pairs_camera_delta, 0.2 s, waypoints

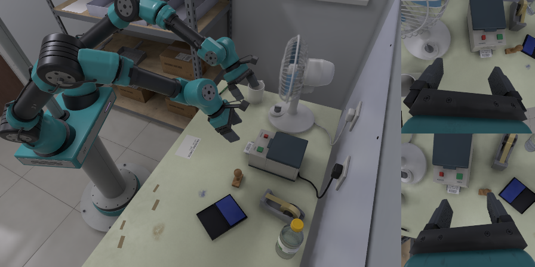R 118 -14 897, 62 60 51, -19 75 -64, 71. L 188 -174 1042, 55 80 23, -67 59 -45, 94. Camera 908, -9 -66 -75

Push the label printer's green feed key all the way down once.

R: position x=-9 y=-2 z=-4 rotation rx=+0.2 ry=-0.4 rz=+0.1 grip=+22 | L: position x=+0 y=+0 z=+0
